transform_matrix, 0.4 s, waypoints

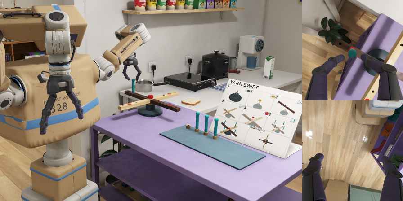R 373 -288 326, 0 0 -100, 0 100 0, 126, tips 0 -74 146, 0 74 147. L -120 730 186, -5 28 -96, 96 29 4, 35, tips 0 26 146, 0 -26 147. Base. Camera 1128 -962 705, -52 80 -30, 83 55 1
right matrix: -1.000 0.000 -0.002 0.373 0.000 1.000 -0.001 -0.288 0.002 -0.001 -1.000 0.326; gripper: 0.126; thumb: 0.000 -0.074 0.146; index: 0.000 0.074 0.147
left matrix: -0.288 0.956 -0.049 -0.120 0.914 0.289 0.284 0.730 0.286 0.037 -0.958 0.186; gripper: 0.035; thumb: 0.000 0.026 0.146; index: 0.000 -0.026 0.147
base: 0.000 0.000 0.000

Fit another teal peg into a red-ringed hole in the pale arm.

right matrix: -1.000 0.000 -0.001 0.373 0.000 1.000 -0.001 -0.288 0.001 -0.001 -1.000 0.326
left matrix: -0.142 0.990 -0.015 -0.059 0.933 0.139 0.331 0.744 0.329 0.033 -0.944 0.214; index: 0.000 -0.025 0.147
